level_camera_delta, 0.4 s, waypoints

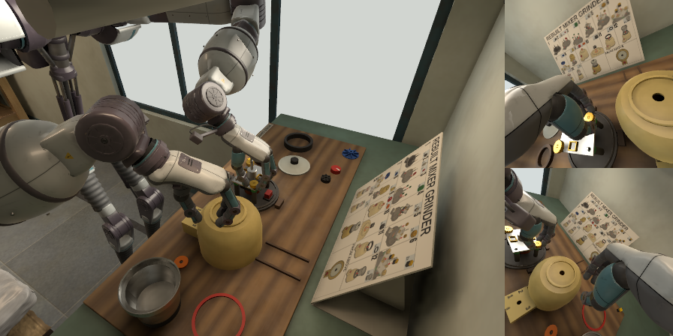R -96 433 393, 1 100 0, 100 -1 1, 27, tips 22 34 153, 33 82 155, 9 82 155. L -6 516 593, 1 100 0, -99 1 13, 19, tips 22 -39 153, 34 -77 155, 9 -79 155. Base. Camera 629, -1 62 78, 100 2 0

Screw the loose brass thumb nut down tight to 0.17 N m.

R500500500500500500501t500500500i500500500m500500500 L500500500500510500481t502478492i498510496m499513496 B500500500
